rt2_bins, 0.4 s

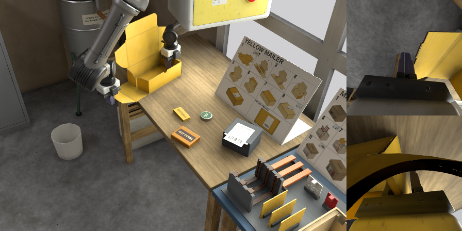R 468 -6 30, 1 1 -100, 44 -90 -1, 26. L 288 354 23, 0 0 -100, 44 -90 0, 0. Base. Camera -1039 558 1059, 71 -27 -65, -35 -93 1

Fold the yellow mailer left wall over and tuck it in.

0 128 128 128 128 128 128 183 128 129 124 128 128 128 254 128 128 128
